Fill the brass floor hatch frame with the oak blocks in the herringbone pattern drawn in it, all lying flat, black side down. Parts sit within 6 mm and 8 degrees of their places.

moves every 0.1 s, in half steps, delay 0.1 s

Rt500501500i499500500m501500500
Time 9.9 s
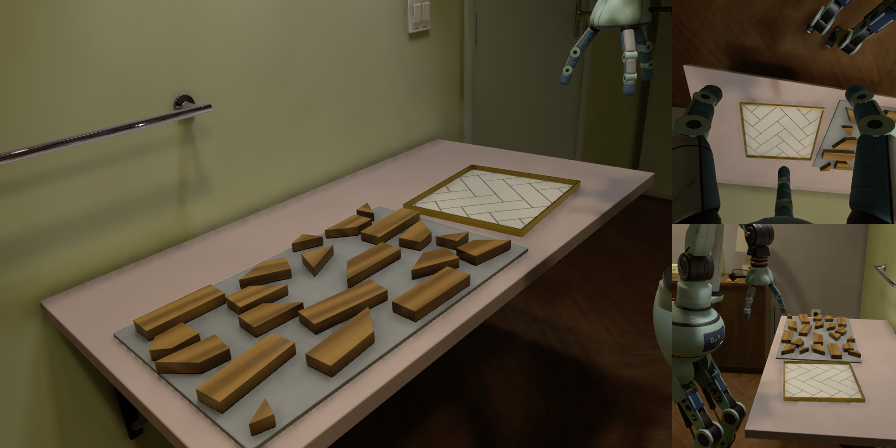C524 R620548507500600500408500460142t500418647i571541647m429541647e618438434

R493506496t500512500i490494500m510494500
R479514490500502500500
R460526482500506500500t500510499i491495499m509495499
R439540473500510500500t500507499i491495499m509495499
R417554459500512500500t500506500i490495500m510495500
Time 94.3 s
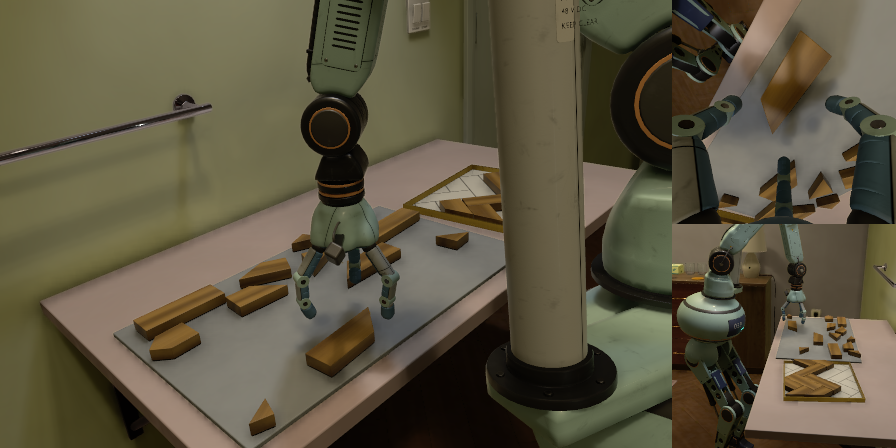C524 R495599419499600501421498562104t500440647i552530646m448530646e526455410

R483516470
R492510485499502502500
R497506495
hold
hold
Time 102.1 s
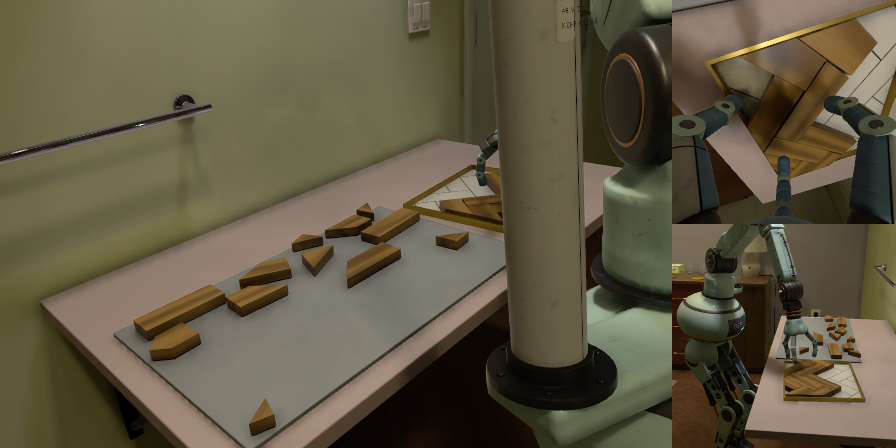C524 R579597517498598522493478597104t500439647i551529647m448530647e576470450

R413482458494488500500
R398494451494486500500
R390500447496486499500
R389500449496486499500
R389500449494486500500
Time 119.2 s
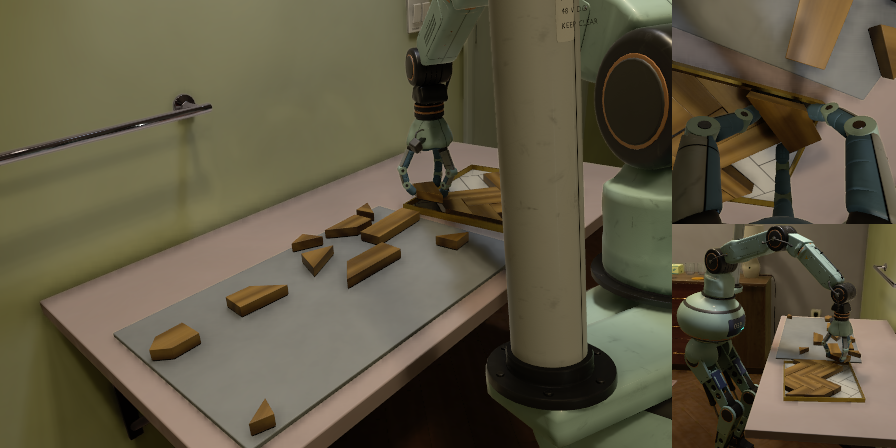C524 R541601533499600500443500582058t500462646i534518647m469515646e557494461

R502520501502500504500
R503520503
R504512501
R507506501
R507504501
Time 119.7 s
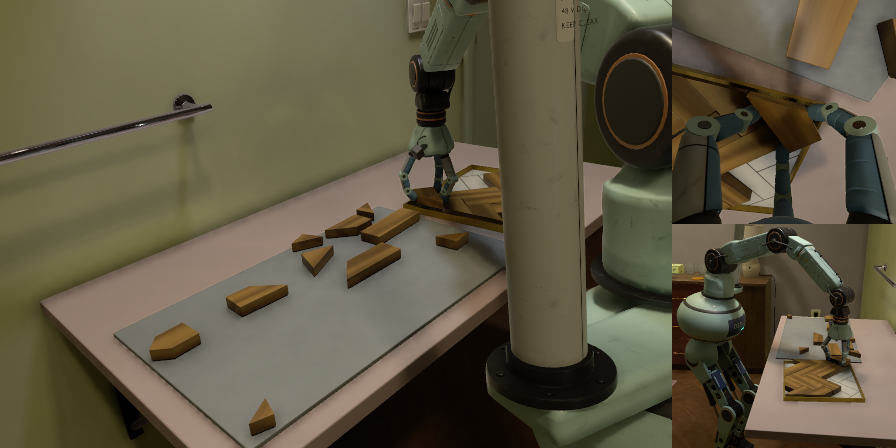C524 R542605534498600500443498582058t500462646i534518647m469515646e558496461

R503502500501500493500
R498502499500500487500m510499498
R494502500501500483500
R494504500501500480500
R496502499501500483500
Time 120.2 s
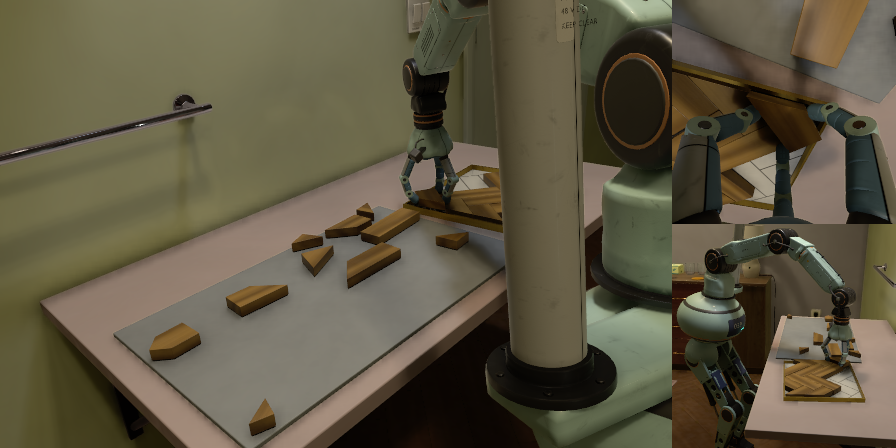C524 R542606534505600501443502582057t500463646i534518647m469516646e555497461

R497500500501498490500
R499500502501500496500
R500500500
R501500498500500500500
R500500500
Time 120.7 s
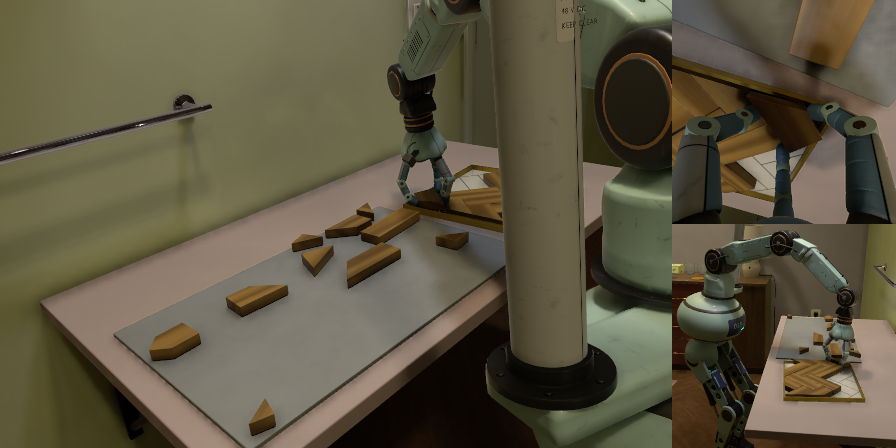C524 R542606534514599502444506582057t500463646i534518647m469516646e552499461

R500500500
Rt500503499i491495498m508499498
Rt500501500i497498500m503500500
R500500500t500499500i501501500m499501500
Rt500497500i502502500m497502500
R500498500t500495500i503502500m496502500
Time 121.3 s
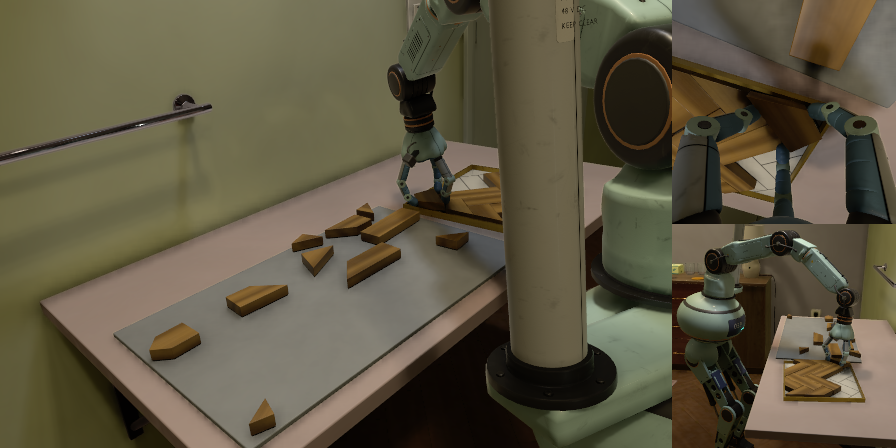C524 R542606534514599502444506582059t500462646i535519647m469516647e552499461

R500488500t500496500m497502500
R500474497t500499500i501501500m496503500
R491460489
R478450479i499501499m498502500
R461454462
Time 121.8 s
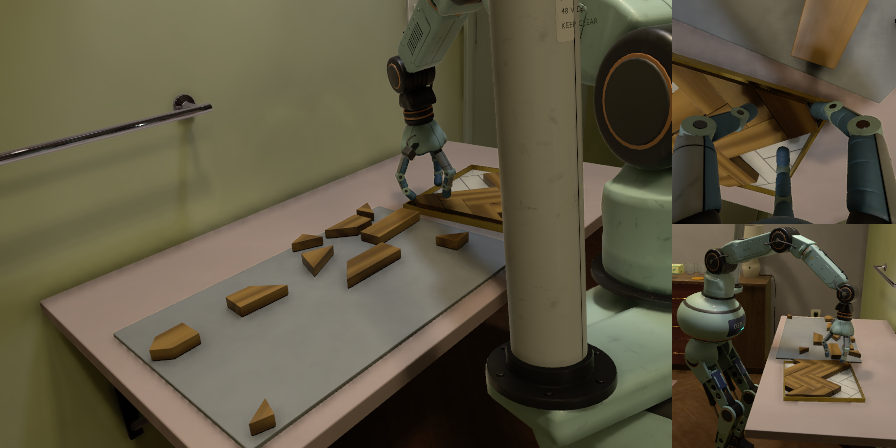C524 R541601533514599502444506582068t500458646i538520647m464519647e552495460

R444466445499498502500m500501500
R428482427499498504500
R415494415499498504500
R408498407499498504500t500499500
R407500406497496503500
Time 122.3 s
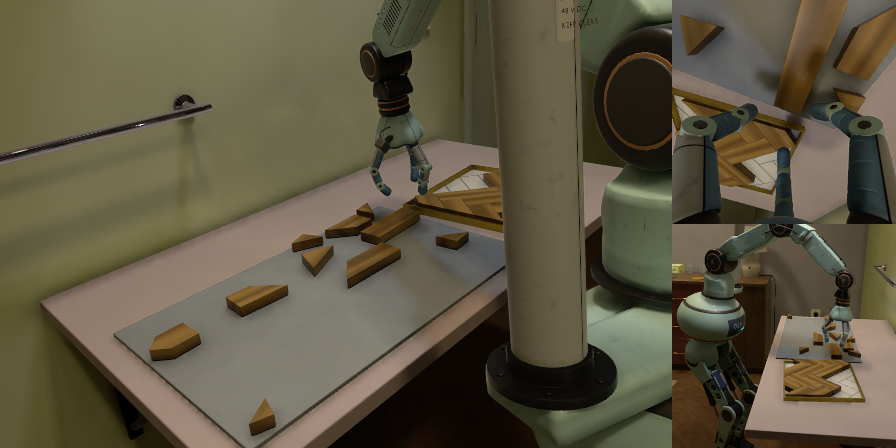C524 R525593517512599502442505581068t500458646i537521646m464521647e545480450

R410500408497496503500
R408500407499498504500
R410500408499498504500
R408500407499498504500
R408500407499498504500
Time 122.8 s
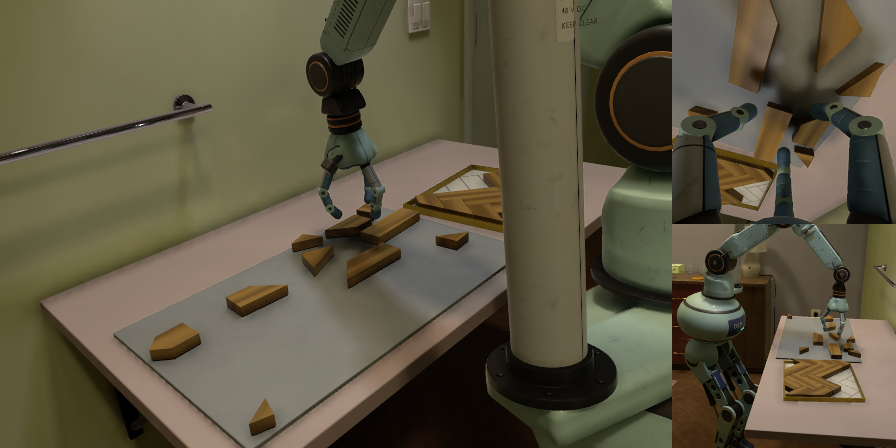C524 R500593491509600502440503580069t500457646i537521646m464521647e533472439

R410500408497496503500
R407500409496496505500
R408502410
R410500408499498504500
R410500408499498504500
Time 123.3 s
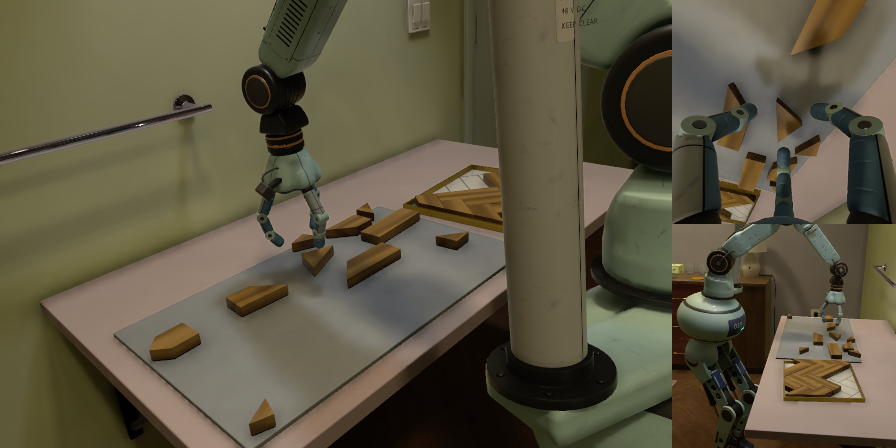C524 R475594466506600501438503578069t500457646i537521646m464521647e521471427

R408504407499496504500
R408510410499496504500
R408516410498498506500
R411518410498498506500
R419522416499498504500
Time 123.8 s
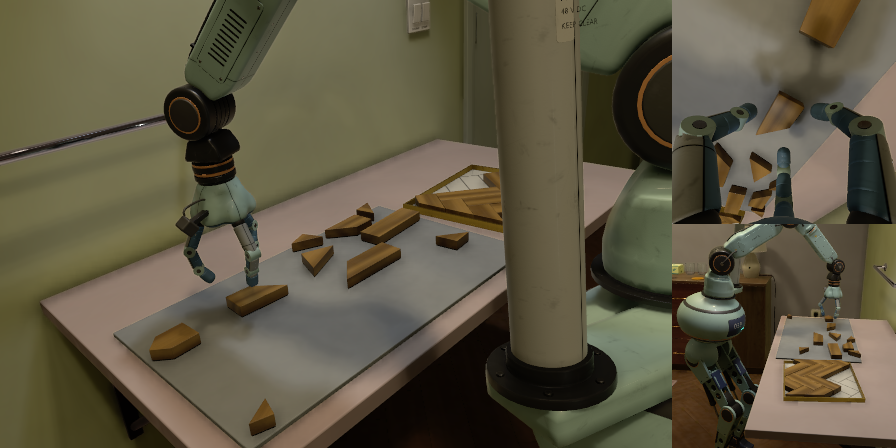C524 R451595441502600501436501577069t500457646i537521646m464521647e509475415

R430524428499498504500
R444522445
R460518461
R474514475499498502500
R488510487
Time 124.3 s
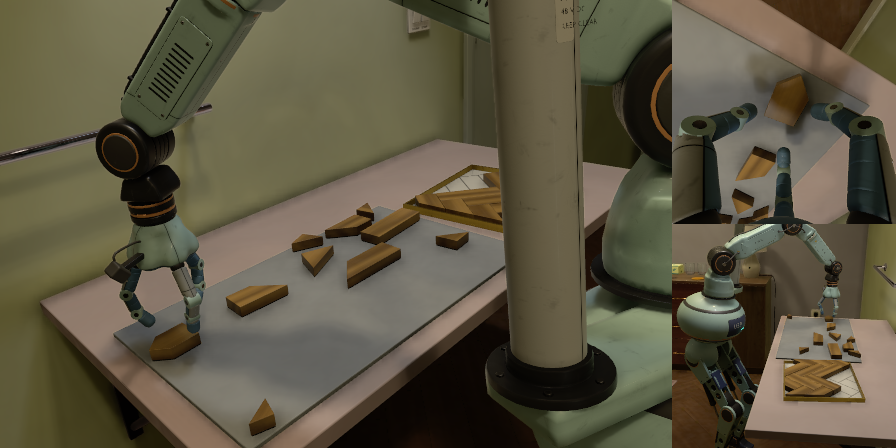C524 R433601423500600500435500576069t500457646i537521646m464521647e498483407

R495504493
hold
R500500500
hold
R502502501
R500510503
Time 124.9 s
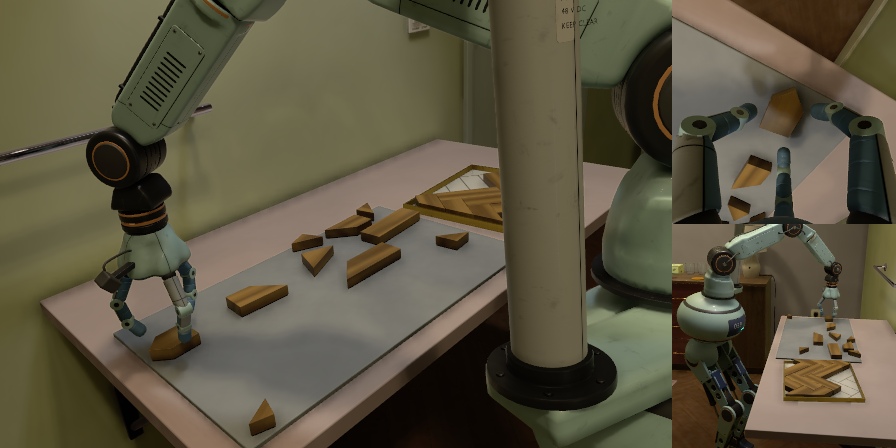C524 R432602421500600500434500575069t500457646i537521646m464521647e497485406

R500520503
R499522502
R499520502
R500514500
R500508500
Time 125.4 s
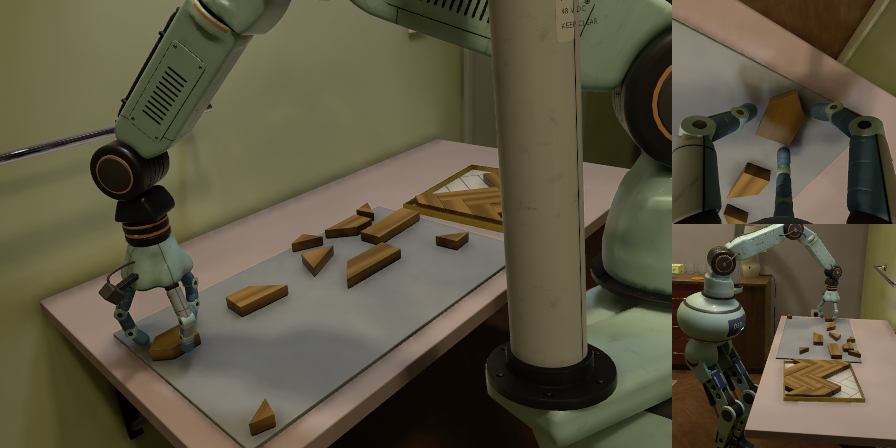C524 R432607422500600500434500575069t500457646i537521646m464521647e496488406

R500504500
hold
hold
hold
Rt500512500i490494500m510494500
hold
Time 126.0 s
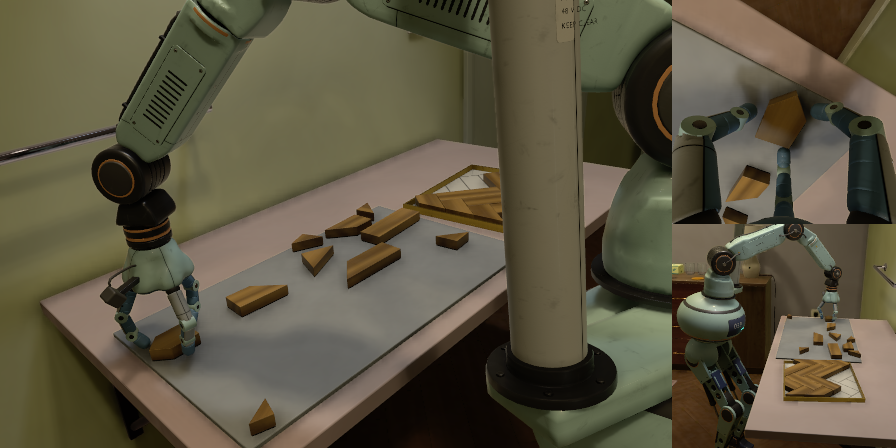C524 R432608422500600500434500575069t500457646i537521646m464521647e496489406

R500500500502502501500t500512500i490494500m511494500
Rt500501499i498499499m502499499
R500500500500500500500t500504498i494496497m506497497
Rt500508497i488493496m511494496
Rt500509497i488493496m512493496
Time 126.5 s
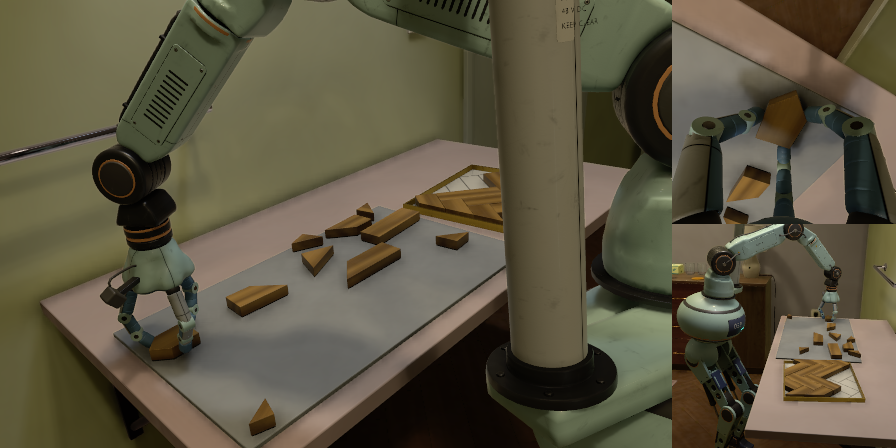C524 R432608422500600500435500576051t500467646i530517646m471517646e496488406

R500498500
R500490500
R501482498
R506472502
R513464506500498500500
R528464516500496500500
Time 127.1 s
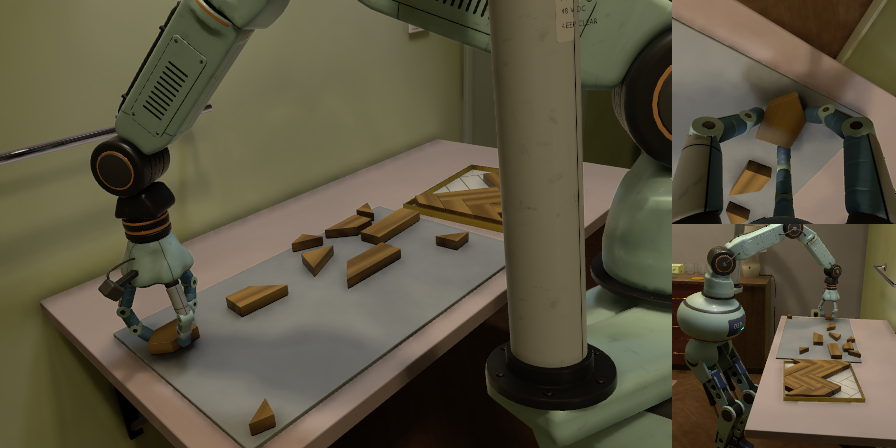C524 R432604422499600500435499576050t500467646i530517646m472516646e497486406

R545474525498492499500
R563486534498490499500
R578496544500488500500
R594500553500486500500
R603500558500484497500
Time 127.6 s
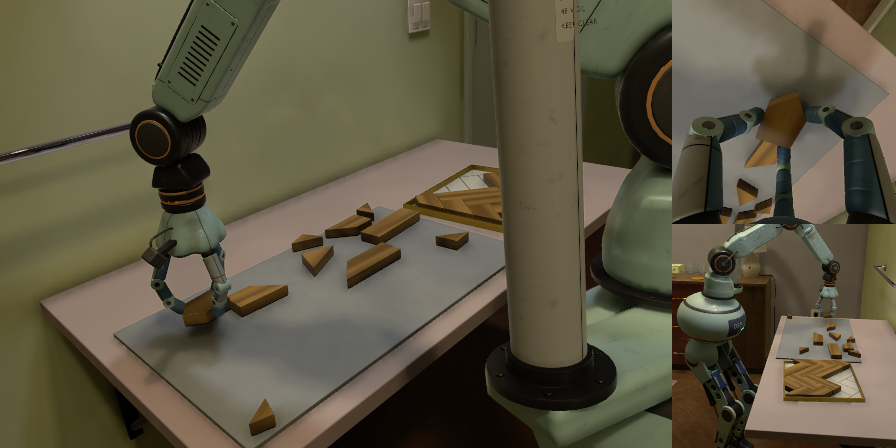C524 R446599429499600500429499570050t500467646i530517646m472516646e505475411

R604498559500482497500
R604498559498482499500
R607500559498484499500
R606500558501484498500
R607500559501482498500
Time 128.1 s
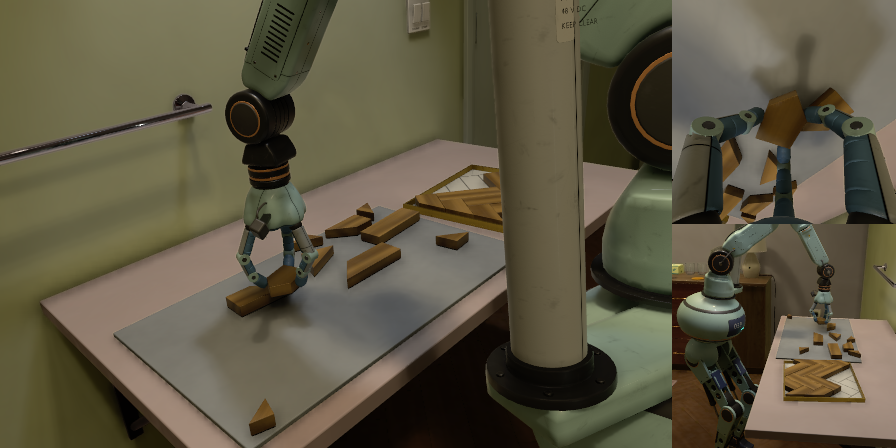C524 R474599445500600499419500558050t500467646i530517646m472516646e519466421

R606498560500482497500
R604498559500484497500
R606500558501484498500
R606500558501482498500
R606500560500482497500
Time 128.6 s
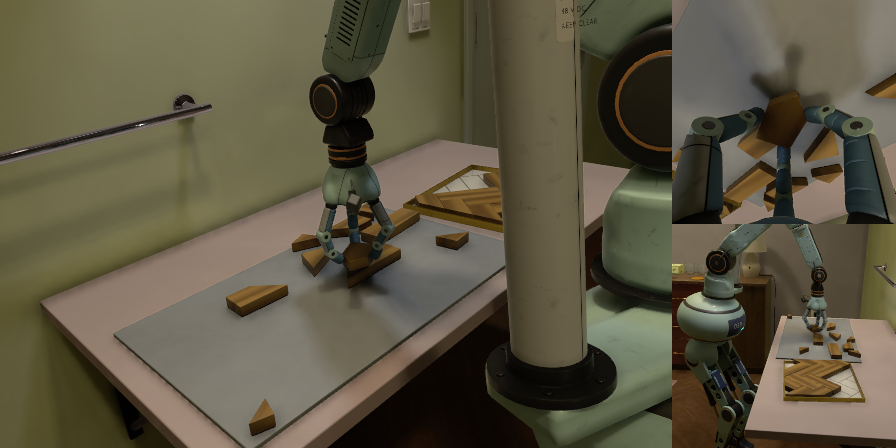C524 R503599462500600500411500545050t500467646i530517646m472516646e534462429

R604500559500482497500
R604500559501484498500
R604500559501484498500
R606500560500482497500
R606500560500482497500
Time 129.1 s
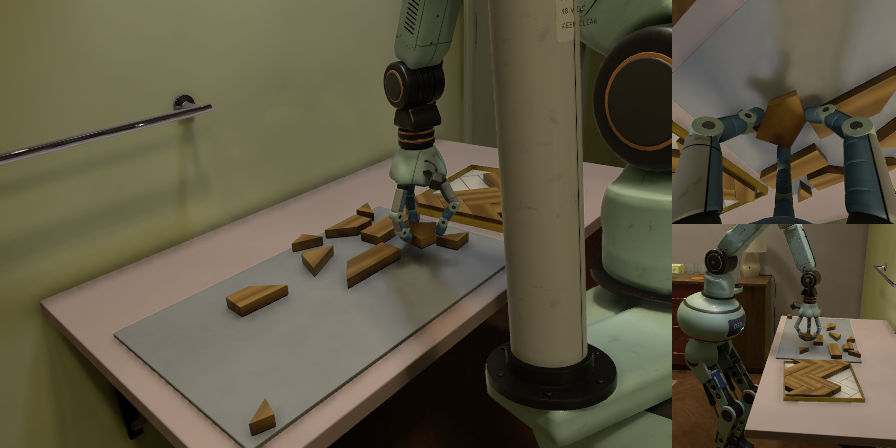C524 R531599478501600500405501530050t500467646i530517646m472516646e549462437

R606500560501482498500
R604502559500484500500
R603506558501484498500
R594510553501484498500
R580510544501486498500
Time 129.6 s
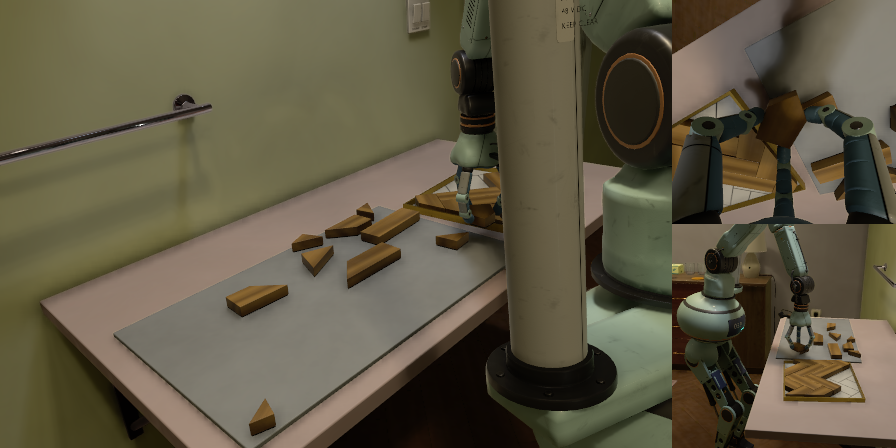C524 R560599494501600500401501514050t500467646i530517646m472516646e564465445

R564510536501490498500
R548508527501492498500
R528506516
R514506509i488494496m510493497
hold
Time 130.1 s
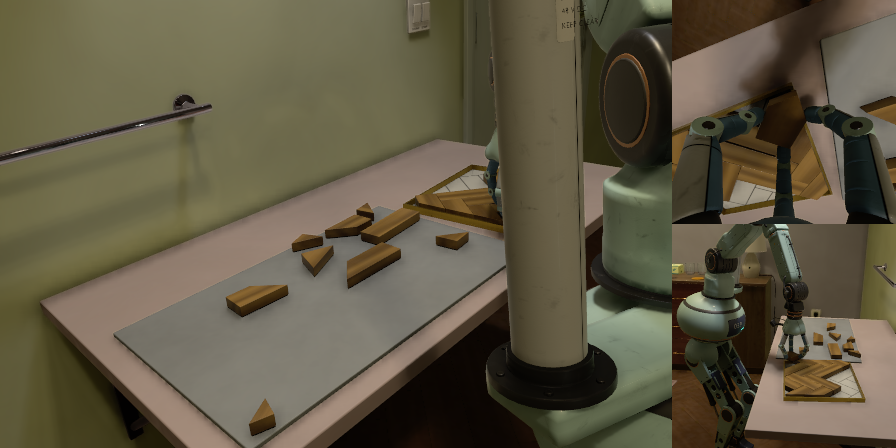C524 R576602503502600500400502505050t500467646i530517646m472516646e572470450

R502500501
hold
hold
R500510500
R502518501
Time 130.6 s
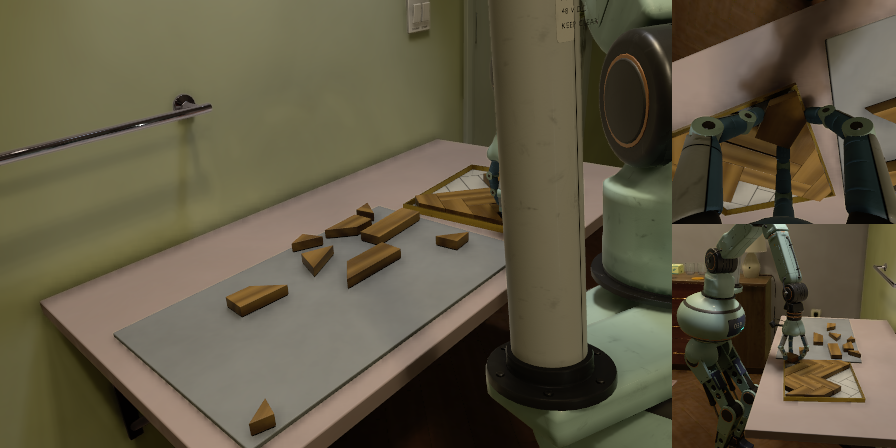C524 R577602504502600501400502505050t500467646i529517646m471516646e573471450

R500516503
R500510503
R498506506
R496502507i489493496m511494496
R499500504500500503500
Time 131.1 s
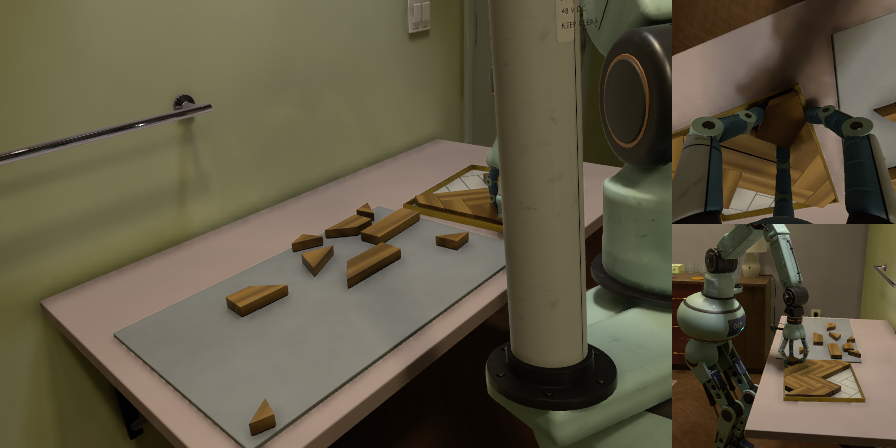C524 R576606505502600501400502505050t500467646i529517646m471516646e573474452

R502502501502500507500
R503504500504500514500
R503502500506498515500
R503502500
R503500500502500504500
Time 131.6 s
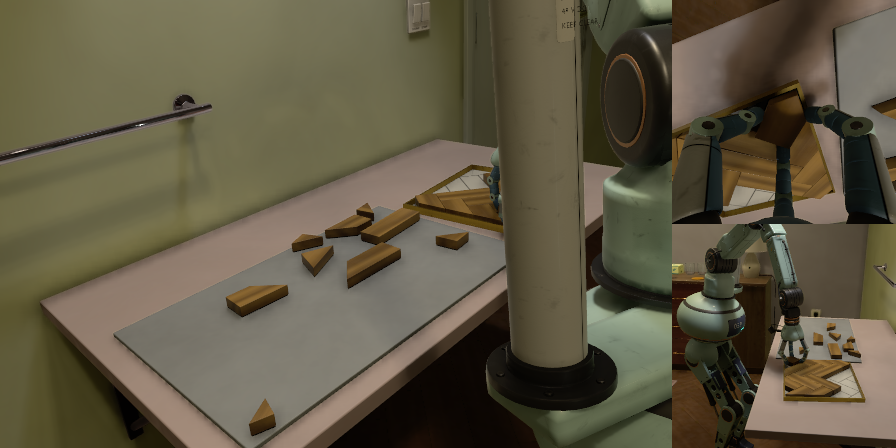C524 R577606505493600504400493504050t500467646i529517646m471516646e575474452

R500500500
hold
Rt500507499i492495498m508496498
Rt500502499i497498499m503499499
Rt500499500i501501500m499500500
Rt500498500i502501500m498501500
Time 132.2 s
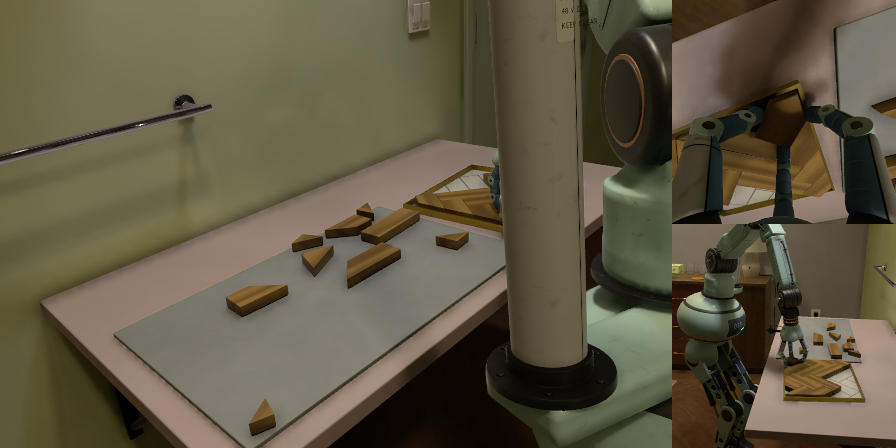C524 R577606505492600504400492504051t500466646i530517646m471516646e576473452

R500498500t500498500i501501500
R500488500
R498474499m499501500
R490460494500498500500m498501500
R475452487500496500500t500499500i501501500m498502500
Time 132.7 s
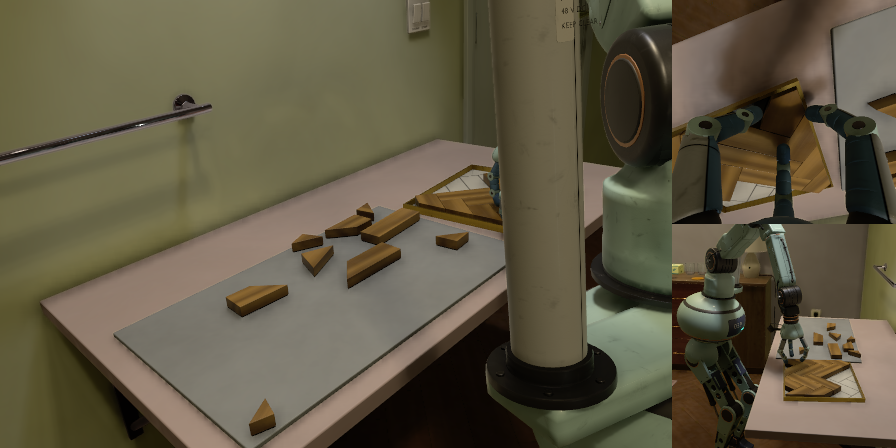C524 R577603505492600504400492504056t500464646i532518646m469517646e576471451

R452456476498494499500
R432466463498490499500
R412482449498486499500
R398494438498484499500
R393500431498484499500
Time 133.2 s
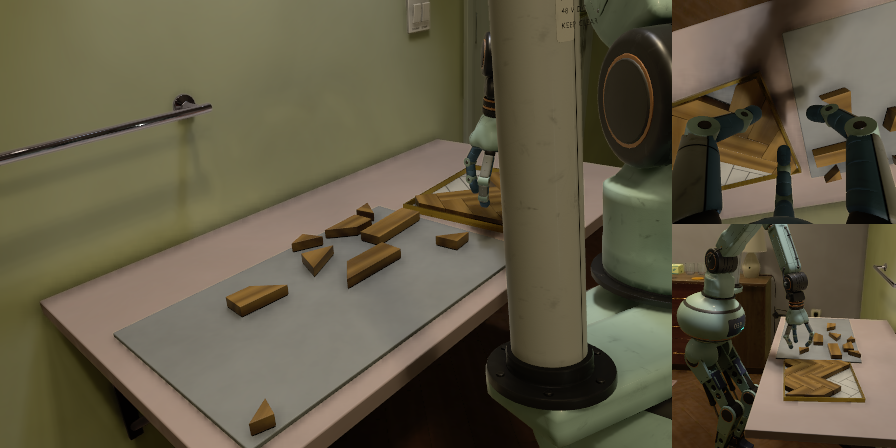C524 R562594497493600503400493497059t500463646i532519646m467519646e568462443

R393500425498484499500
R397500421500484500500
R401500419500484500500
R403500416498482499500
R405500415498482499500
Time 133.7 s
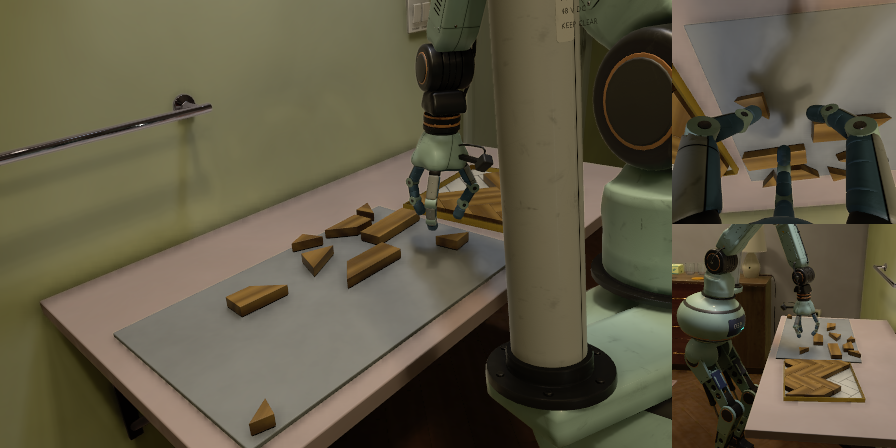C524 R534594476494600502402495482059t500463646i532519646m467519646e553456434

R407500409498484499500
R412500405498484499500
R416500404497484500500
R418500402499484502500
R420500399500482500500
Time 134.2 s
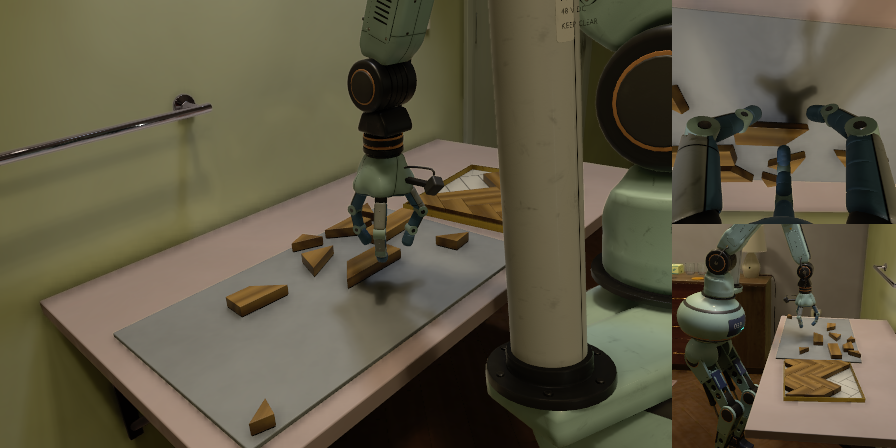C524 R509594451496600501406497467059t500463646i532519646m467519646e540454423

R424500394498482499500
R428500393498484499500
R434500392498484499500
R436504389498484499500
R438510388498484499500
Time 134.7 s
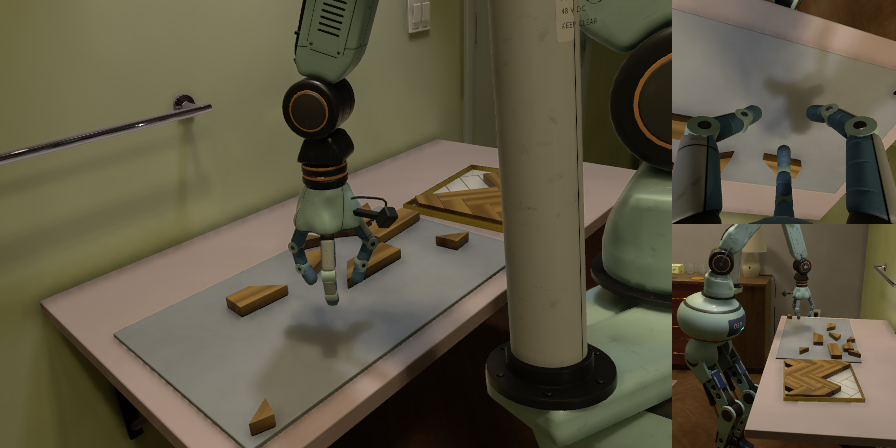C524 R490594422498600501412498452059t500463646i532519646m467519646e527453409

R442516383498482499500
R448520385498482499500
R457522396500486500500
R464524407499488502500
R471522426497490500500
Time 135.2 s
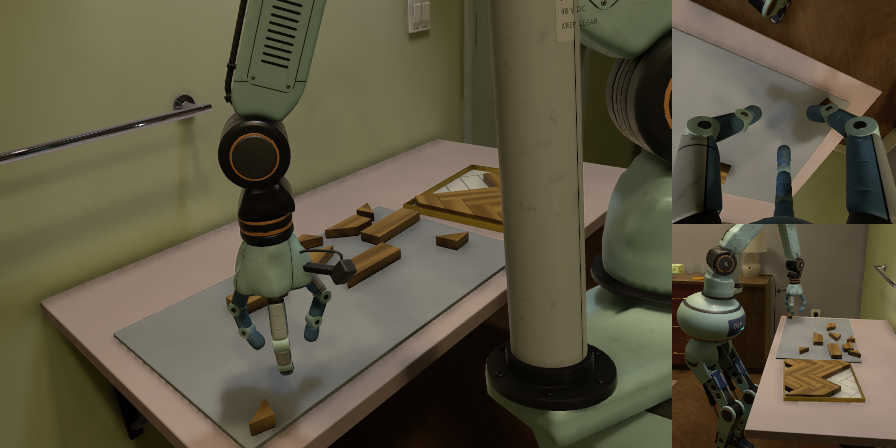C524 R475598392499600501420500439059t500463646i532519646m467519646e514457394

R481520445498492499500
R489516467
R494510482499498502500
hold
hold
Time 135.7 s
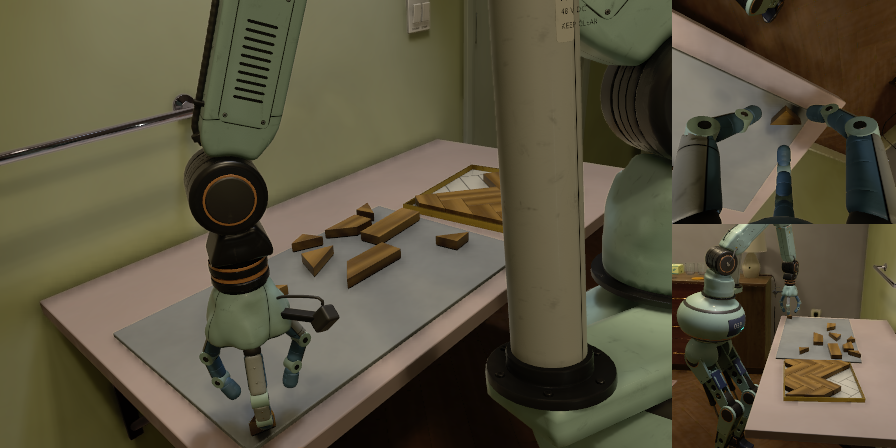C524 R470602378499600500424500435059t500463646i532519646m467519646e508462387

hold
hold
R500518500500498500500t500505500i495497500m505498500
R498534499t500511500i490494500m510494500
R497530500t500511500i490494500
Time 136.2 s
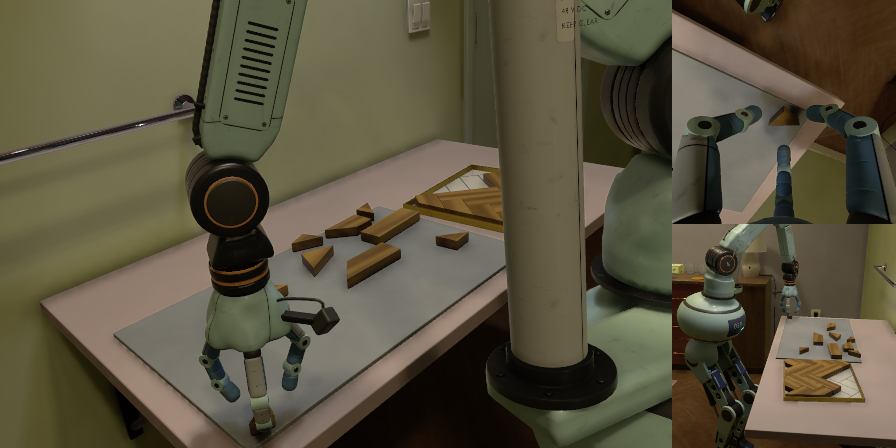C524 R470604378499600500425499434057t500464646i532518646m468518646e507463387

R497516500t500511500i490494500m510494500
Rt500511500i490494500m510494500
Rt500511500i490494500m510494500
Rt500501500i498499500m501499500
Rt500504498i494497497m506497497
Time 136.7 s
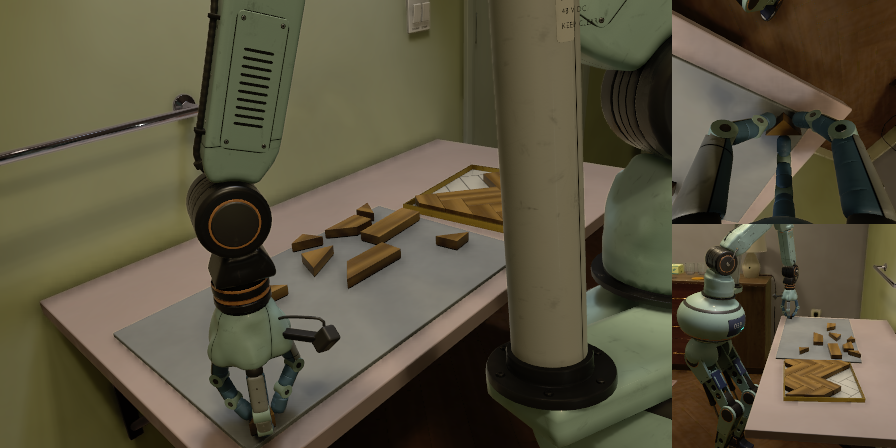C524 R470608378499600500425499434024t500481646i518510647m482510647e504466387

Rt500501500i498499500m501499500
Rt500505499i495497498m505497498
Rt500505498i493496497m507496497
R500492500
R502482501i494497497
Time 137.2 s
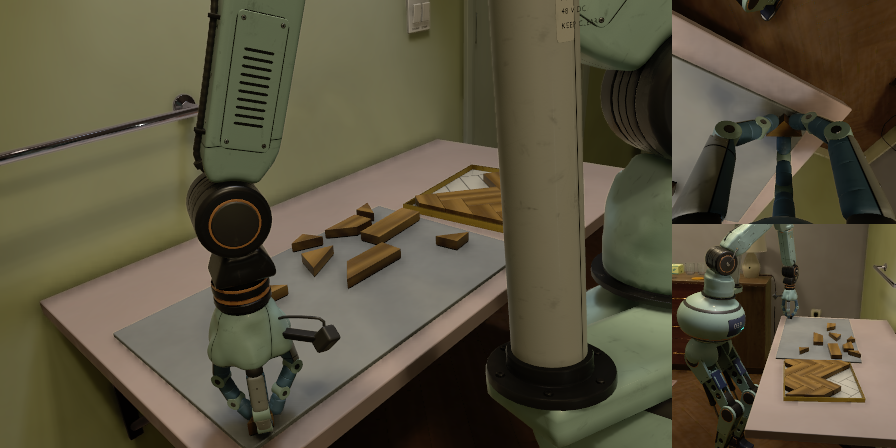C524 R470608378499600500425499434015t500485646i513507646m486508646e504466387

R503470505500504500500
R505462512500508500500
R511466530500514500500
R518476547498522499500
R526486569498534499500
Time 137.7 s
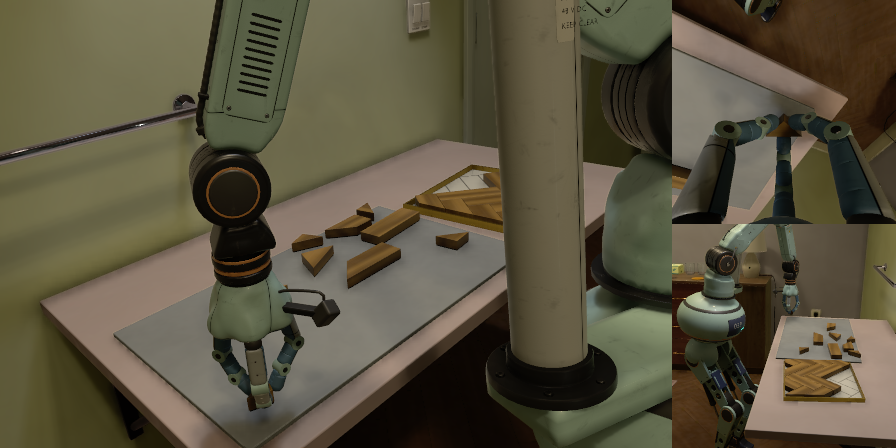C524 R471600381499600500421499439015t500485646i513507646m486508646e510460388

R533496585501544498500
R540500602501550498500
R542500611501554498500
R546500617500558500500
R546500617500558500500
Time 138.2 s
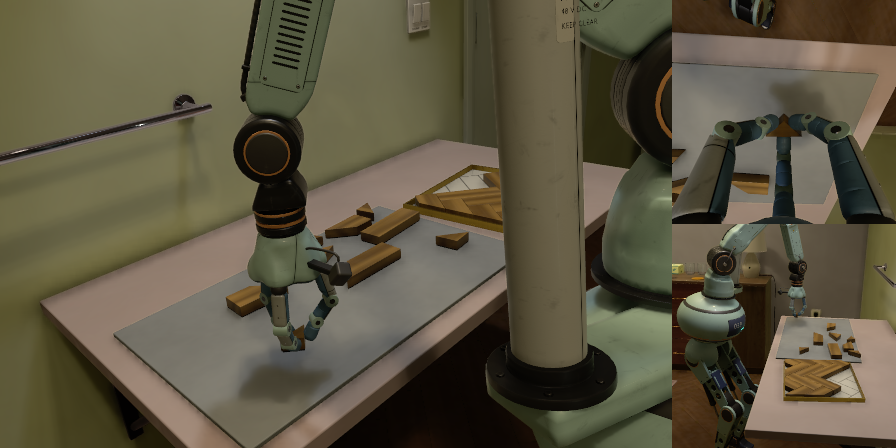C524 R480599405500600500403500475015t500485646i513507646m486508646e517458402

R546500617501558498500
R545500614501558498500
R544500615501558498500
R544500615501556498500
R544500615501556498500
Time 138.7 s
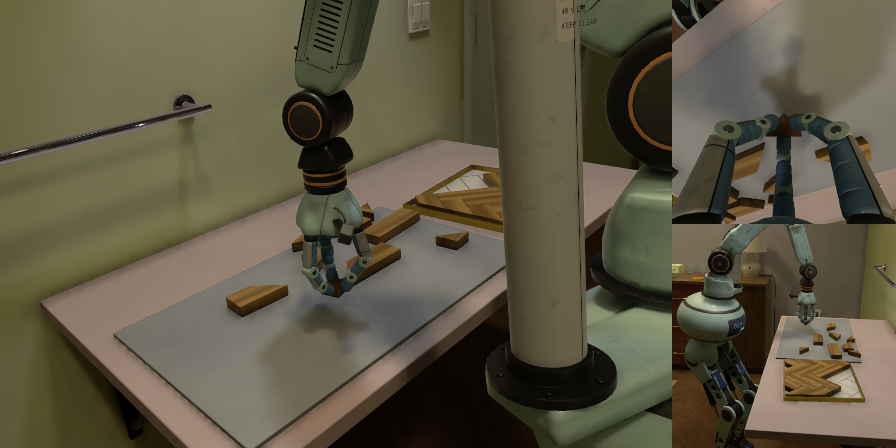C524 R493599437500600499404500529015t500485646i513507646m486508646e527459418

R544500615501558498500
R544500615501558498500
R545500614501558498500
R545500614501556498500
R546500617500556500500
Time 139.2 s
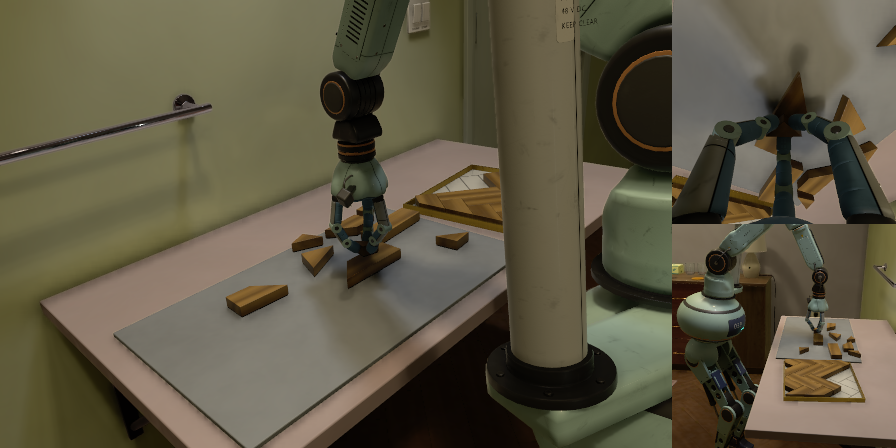C524 R505599468500600498433501575015t500485646i513507646m486508646e536464432

R546500617502558501500
R545500614503558500500
R544502615501558498500
R544502615500556500500
R544504615502556501500
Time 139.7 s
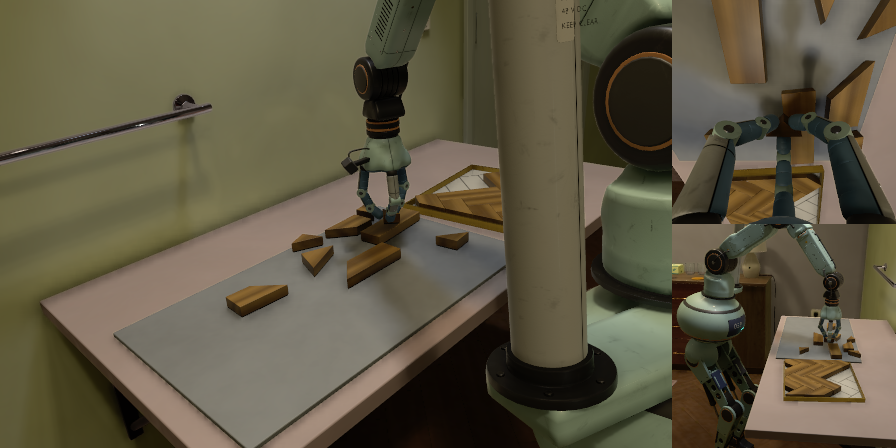C524 R517599500499600498482502598015t500485646i513507646m486508646e543475446

R544506613503556500500
R542508603501552498500
R535508589501544498500
R527508570503534500500
R520508551502526501500
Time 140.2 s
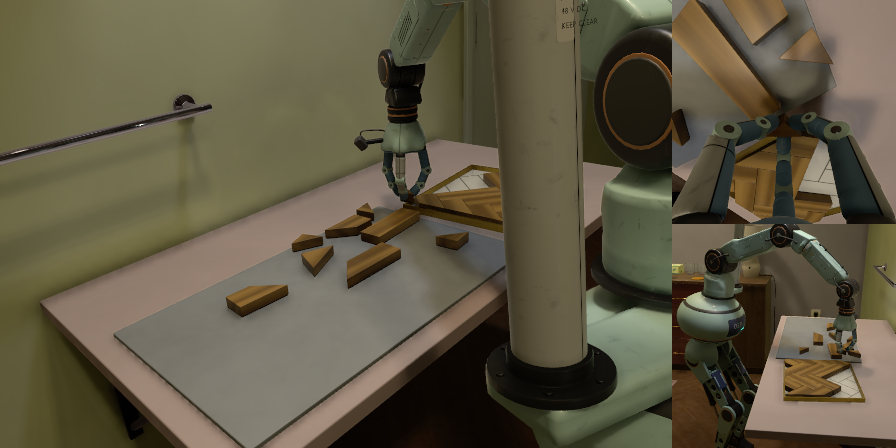C524 R528600529498600498530502595015t500485646i513507646m486508646e550493458

R511506533502516501500
R506506518503508500500
R502502507
hold
hold
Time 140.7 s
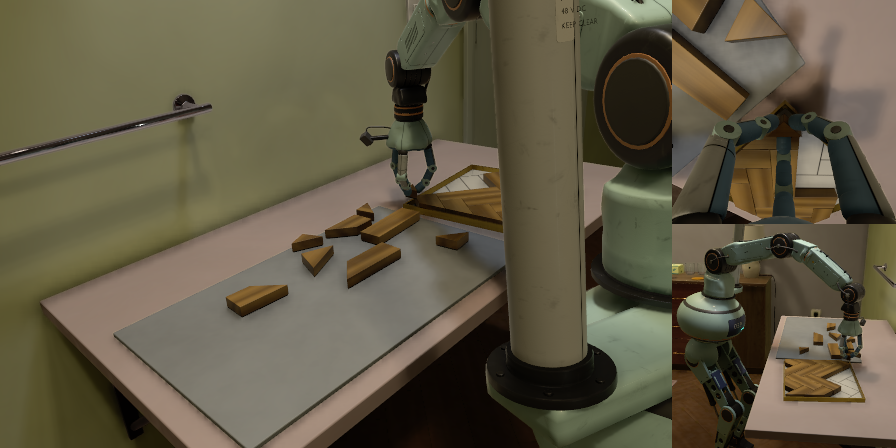C524 R531602537498600499543501590015t500485646i513507646m486508646e552501462

hold
R500510500
R500518500t500504499i494498497m507497497
R500518500
R502512501
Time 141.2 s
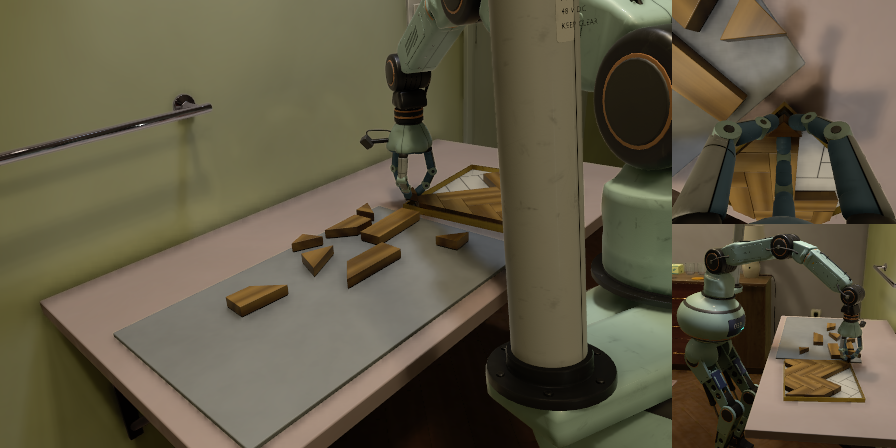C524 R531604537498600500543501590015t500485646i513507646m486508646e552502462

R504508501
R506504500
R501502498499500492500
R497504500500500482500
R492506501502500476500
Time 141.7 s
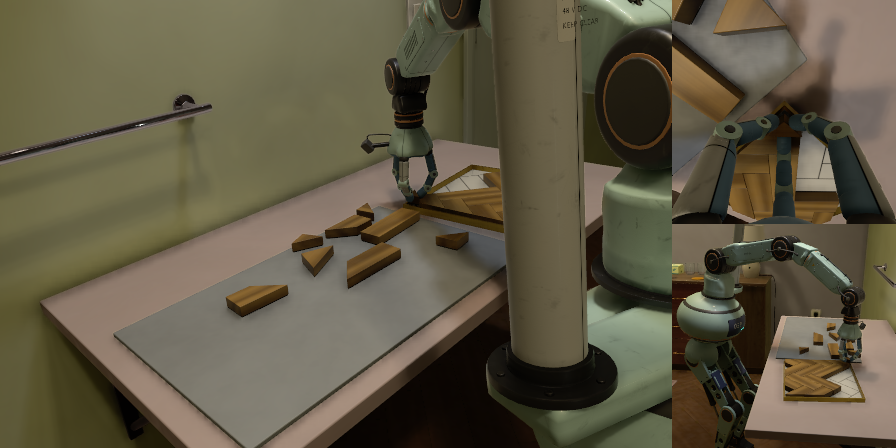C524 R532605537500600500543500590015t500485646i513508646m486508646e552504462

R492504501502500473500
R493502499502500479500
R496502499502500486500
hold
hold
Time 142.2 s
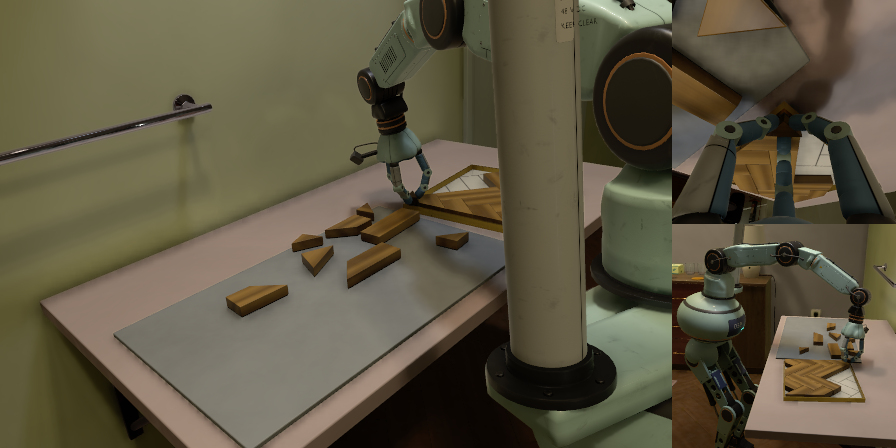C524 R531606537520598501542490590015t500485646i513508646m486508646e545510461

hold
Rt500503499i495498499m505498498
Rt500501499i498499499m502499499
Rt500499500i501500500m499500500
Rt500497500i503502500m497501500
R500490500t500495500i504503500m496503500
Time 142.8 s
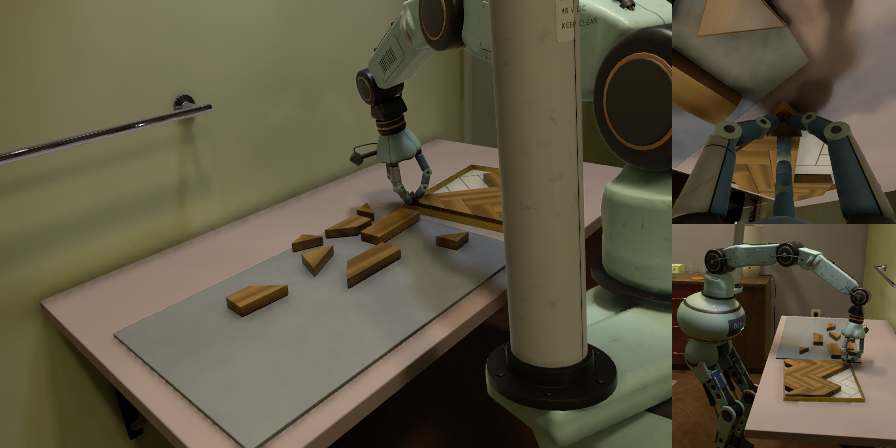C524 R531606537520598501542490590017t500484646i514508646m485509646e545510461

R498478499t500483500i514508500m485509500
R491464492500496500500t500477500i520511500m481511500
R479456482499490502500t500482500m485509500
R458458470499482504500
R441470458499476507500
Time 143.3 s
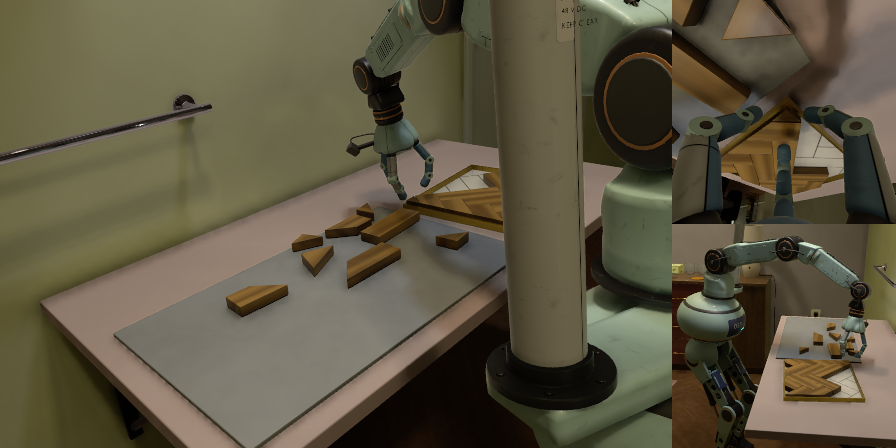C524 R528600535520598502539491592059t500461646i532518646m467519646e544503460

R423484443498468509500
R410494432497462510500
R403502429497460510500
R402506430497460510500
R400510429494458510500
